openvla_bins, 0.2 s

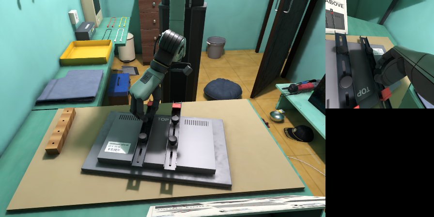R -53 21 755, 2 78 62, -79 39 -47, 18, tips 19 37 148, 30 76 150, 7 74 149, -13 52 67. Base. Camera 595, -1 -78 -62

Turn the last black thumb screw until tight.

128 128 128 129 176 167 6 127 127 129 128 128 128 128 128 128 128 128 128 128 128 128
